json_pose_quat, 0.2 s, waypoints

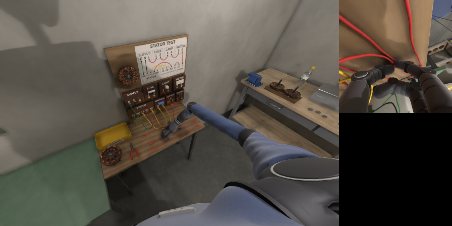R 730 -182 25, 0 71 -70, -92 28 28, 0, tips 0 -14 171, 15 7 172, -15 -25 120. Base. Head -20 45. Camera 133 -35 931, 66 -23 -72, -34 -94 0
{"arm": {"position": [0.730, -0.182, 0.025], "rotation": [0.211, -0.508, 0.770, 0.322], "gripper": 0.000, "thumb": [0.000, -0.014, 0.171], "index": [0.015, 0.007, 0.172], "middle": [-0.015, -0.025, 0.120]}, "base": [0.000, 0.000, 0.000], "head": [-0.342, 0.792]}

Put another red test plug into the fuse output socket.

{"arm": {"position": [0.731, -0.181, 0.026], "thumb": [0.000, 0.001, 0.163], "index": [0.015, -0.010, 0.163]}}
